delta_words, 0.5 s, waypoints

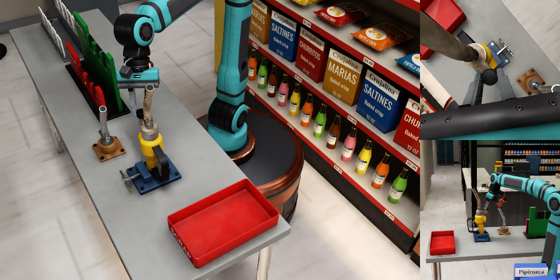R -200 755 942, 1 94 -35, -100 0 -4, 26. Camera 1789, -1 68 74, 100 1 0

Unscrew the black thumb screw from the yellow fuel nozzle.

R up 1 near 2 ccw 62 close 9
